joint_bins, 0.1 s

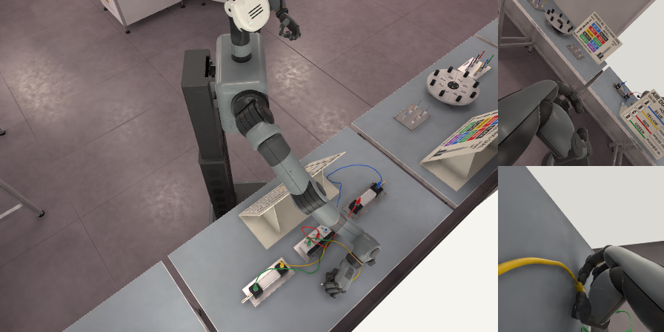R joints 42 58 -97 55 72 -93 111, 319 -618 6, -70 2 -71, -25 -94 22, 2, tips 17 31 107, 25 55 109, 6 44 72, -13 40 63. L joints -14 108 -58 76 14 88 123, 272 518 251, -30 -90 -32, -92 18 35, 12, tips 17 -26 107, 26 -66 109, 6 -44 75, -13 -41 67. Torso joints 809. Base. Camera 74 -903 1314, -2 54 -84, 100 -3 -4

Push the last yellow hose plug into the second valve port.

128 128 129 127 128 129 127 0 129 133 126 128 124 125 128 128 128 128 128 128 128 128 128 128 128 128 128 32 128 128 128 128 128 128 128 128 128 128 128 128 128 128 128 128
